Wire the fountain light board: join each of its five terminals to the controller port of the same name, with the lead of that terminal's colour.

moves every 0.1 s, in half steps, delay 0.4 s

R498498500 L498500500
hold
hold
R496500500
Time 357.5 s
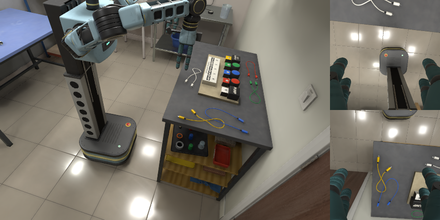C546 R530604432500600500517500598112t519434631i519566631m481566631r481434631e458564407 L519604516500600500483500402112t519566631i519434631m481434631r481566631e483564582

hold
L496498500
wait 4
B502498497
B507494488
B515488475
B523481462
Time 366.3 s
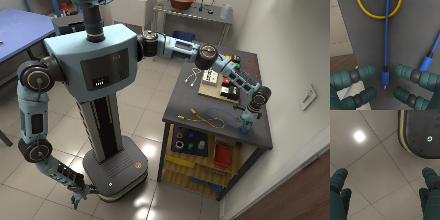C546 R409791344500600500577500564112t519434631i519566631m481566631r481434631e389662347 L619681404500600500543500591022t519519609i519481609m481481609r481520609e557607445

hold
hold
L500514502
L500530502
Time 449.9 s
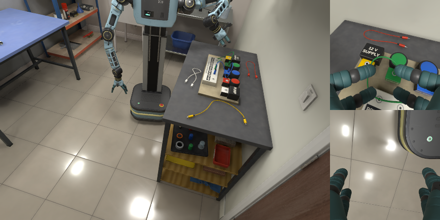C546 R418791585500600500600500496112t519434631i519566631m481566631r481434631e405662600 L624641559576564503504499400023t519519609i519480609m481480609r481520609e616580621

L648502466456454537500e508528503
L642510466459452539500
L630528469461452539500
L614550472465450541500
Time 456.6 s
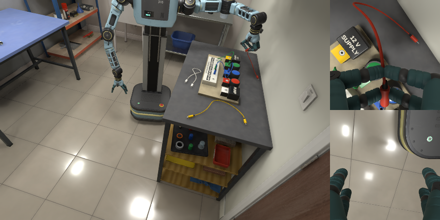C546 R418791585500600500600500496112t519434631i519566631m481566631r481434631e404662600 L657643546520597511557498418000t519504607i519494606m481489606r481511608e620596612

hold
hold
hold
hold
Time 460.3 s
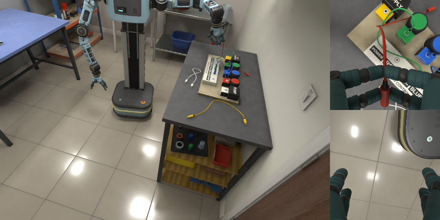C546 R369791593500600500600500496112t519434631i519566631m481566631r481434631e355662607 L602641554534592516546499411000t519504607i519494606m481489606r481511608e570595621

L509526489512538437500
L507528489508540437500
L505532492506540437500
L506536494504542438500
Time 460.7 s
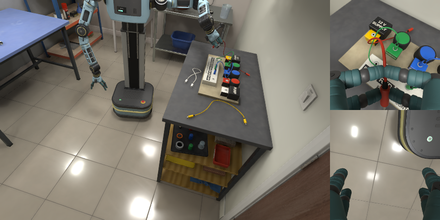C546 R369791593500600500600500496112t519434631i519566631m481566631r481434631e355662607 L605643552568572517528496404000t519504607i519494606m481489606r481511608e570596619

L506538496504540438500
L506540496502538438500
L506544496500530448500
L506546496499522458500
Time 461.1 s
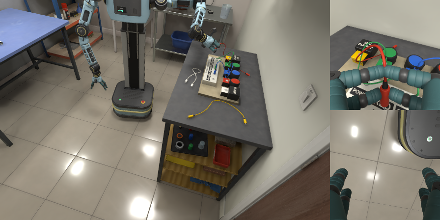C546 R369791593500600500600500496112t519434631i519566631m481566631r481434631e355662607 L607647549591542502505495400000t519504607i519494606m481489606r481511608e570596618

L504544496500514474500
L504538496
L502524498
hold
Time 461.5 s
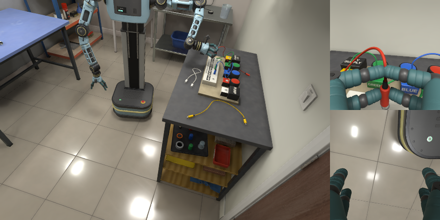C546 R369791593500600500600500496112t519434631i519566631m481566631r481434631e355662607 L609654548598511483483499401000t519504607i519494606m481489606r481511608e570600616

L498502502
hold
hold
L500506502
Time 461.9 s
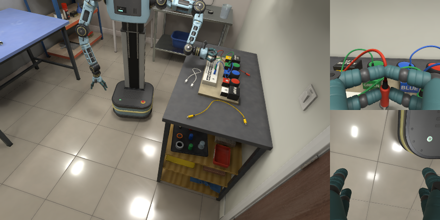C546 R369791593500600500600500496112t519434631i519566631m481566631r481434631e355662607 L610660547598502479479500402000t519504607i519494606m481489606r481511608e570606613

L502514500
L510514499
L516508497
L520502497
L520500497
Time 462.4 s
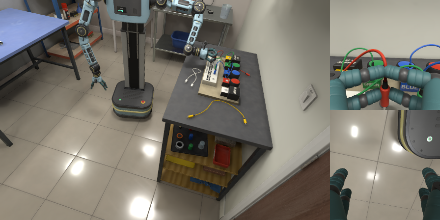C546 R369791593500600500600500496112t519434631i519566631m481566631r481434631e355662607 L610661547598502479479500402000t519504607i519494606m481489606r481511608e570607613

L516498499
L512498499
hold
hold
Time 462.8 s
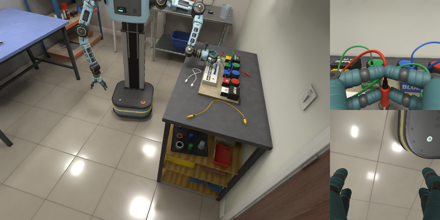C546 R369791593500600500600500496112t519434631i519566631m481566631r481434631e355662607 L613663546598502479479500402000t519504607i519494606m481489606r481511608e570609612

hold
hold
L498498504498500500500
L496498506498500498500
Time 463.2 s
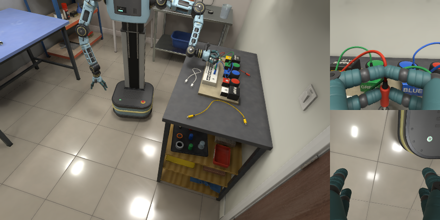C546 R369791593500600500600500496112t519434631i519566631m481566631r481434631e355662607 L615663546598502479479500402000t519504607i519494606m481489606r481511608e570609612

L496500506
L498502504
L500506502
L500508500
L498508502
L498508502
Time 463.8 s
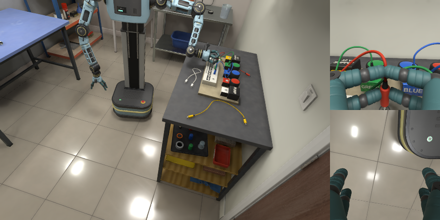C546 R369791593500600500600500496112t519434631i519566631m481566631r481434631e355662607 L614663546598502479479500402000t519504607i519494606m481489606r481511608e570609612

hold
hold
hold
L498506502
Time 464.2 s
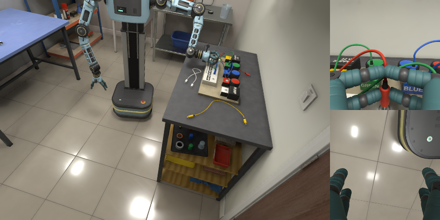C546 R369791593500600500600500496112t519434631i519566631m481566631r481434631e355662607 L615664546598502479479500402000t519504607i519494606m481489606r481511608e569610612

L498512502
L498516502
L498518502
L498520502
L498522502
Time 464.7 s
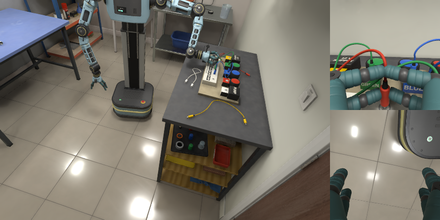C546 R369791593500600500600500496112t519434631i519566631m481566631r481434631e355662607 L615665546598502479479500402000t519504607i519494606m481489606r481511608e569610611

hold
L498514502
hold
hold
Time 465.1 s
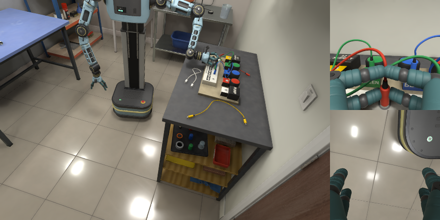C546 R369791593500600500600500496112t519434631i519566631m481566631r481434631e355662607 L615667546598501479479499402000t519504607i519494606m481489607r481511608e569612611

L498506502t500492493i500513489m500515488r500484486
L498498502500500500500t500501498i500503496m500507495r500492493
Lt500512501i500491501m500496500r500503499
L496498502t500512502i500486503m500492502r500508501
L486496505t500515503i500485503m500491502r500508501
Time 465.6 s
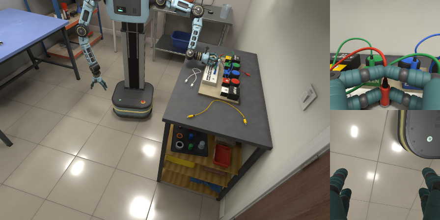C546 R368791593500600500600500496112t519434631i519566631m481566631r481434631e355662607 L615668546598501479479499402000t519504607i519494606m481489607r481512608e569613610

L474492508t500508502i500491502m500492502r500507501
L457490511i500497501m500497501r500503501
L443488514t500500499
L433484517500500506500t500499500r500499500
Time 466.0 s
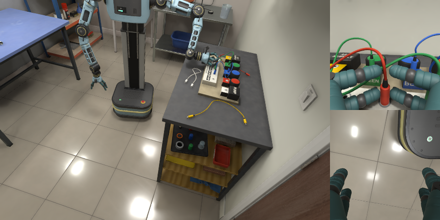C546 R369791593500600500600500496112t519434631i519566631m481566631r481434631e355662607 L614668546598502479479499402013t519514608i519486608m481485608r481516609e569612611

L429478517501500512500
L433464515504500524500
L443446514506500534500
L457428511509498541500
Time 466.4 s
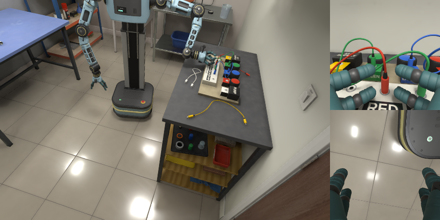C546 R369791593500600500600500496112t519434631i519566631m481566631r481434631e355662607 L607667548598502479479499402024t519520609i519480609m481480609r481520610e569612611

L468414508511498545500e500406554
L480392505512498553500e491400575
L488380505512500557500
L492404505509500543500
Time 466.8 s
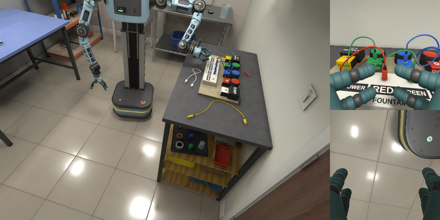C546 R369791593500600500600500496112t519434631i519566631m481566631r481434631e355662607 L597661550596516479479499402023t519519609i519480609m481480609r481520609e570605613

L494444504504502526500
hold
hold
hold
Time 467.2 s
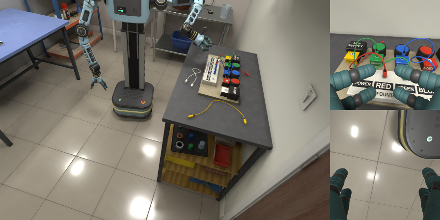C546 R369791593500600500600500496112t519434631i519566631m481566631r481434631e355662607 L594644550588545482481499402023t519519609i519480609m481480609r481520609e569589624

hold
hold
L498498502 B500501500
B502507500
